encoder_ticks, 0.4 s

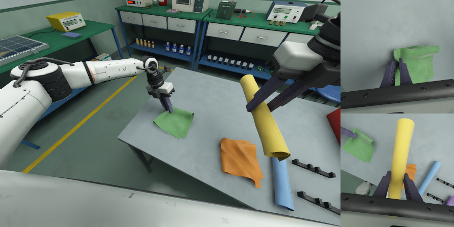R joints 126 55 -105 116 -67 89 60, 398 -217 1041, 7 7 -99, -1 -100 -7, 38. L joints 82 25 -95 71 -77 69 20, 536 71 818, -7 -32 -94, -37 -87 32, 12. Torso joints 332. Base. Head 8 52. Camera 145 11 1294, 61 9 -79, 14 -99 0
3476,2670,859,3366,1284,3063,2733,38,2986,2335,963,2860,1170,2836,2272,12,332,0,0,2048,2140,2639

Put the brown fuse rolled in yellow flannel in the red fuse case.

3478,2670,860,3366,1286,3065,2733,28,3000,2348,966,2890,1166,2835,2295,7,332,0,0,2048,2139,2639
